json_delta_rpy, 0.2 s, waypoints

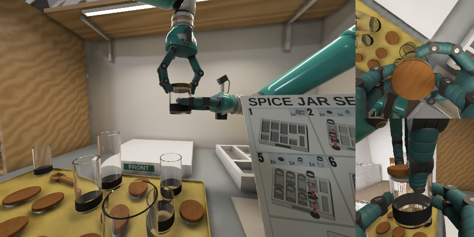R 517 -75 256, 1 100 3, 100 -1 1, 52, tips 0 -39 145, 12 30 146, -12 30 146. L 513 -69 295, 0 2 -100, 24 -97 -2, 51, tips 0 33 145, 12 -34 146, -12 -35 146. Base. Camera 188 -13 236, 99 -14 -8, -14 -99 0

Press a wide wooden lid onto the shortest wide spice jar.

{"right": {"position": {"x": 0.1, "y": -0.1, "z": -0.1}, "rotation": {"roll": -0.5, "pitch": 0.1, "yaw": 0.1}, "grip": 0.47, "thumb": {"thumb_x": 0.0, "thumb_y": -4.7, "thumb_z": -0.1}, "index": {"index_x": 0.0, "index_y": 3.9, "index_z": 0.1}, "middle": {"middle_x": 0.0, "middle_y": 3.8, "middle_z": 0.2}}, "left": {"position": {"x": -0.3, "y": 0.1, "z": 0.9}, "rotation": {"roll": 0.0, "pitch": 0.0, "yaw": -0.1}, "grip": 0.28, "thumb": {"thumb_x": 0.0, "thumb_y": -39.1, "thumb_z": -17.0}, "index": {"index_x": 0.0, "index_y": 33.9, "index_z": -10.9}, "middle": {"middle_x": 0.0, "middle_y": 33.9, "middle_z": -10.9}}, "base": {"forward": 0.0, "left": -0.1, "turn_left": 0.0}}
